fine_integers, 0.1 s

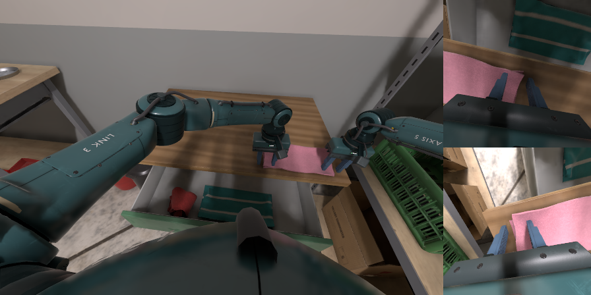R 507 -321 817, 0 5 -100, 0 100 5, 40. L 501 -93 817, -1 -5 -100, 0 100 -5, 40. Base. Camera 107 12 1296, 67 10 -73, 15 -99 0
50678,-32136,81699,-16,-31379,-816,4019,50125,-9312,81661,60,-31273,786,4011,0,0,0

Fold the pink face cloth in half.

50675,-32136,81146,-19,-31391,-804,4030,50125,-9301,81032,62,-31273,763,4043,-4,0,1
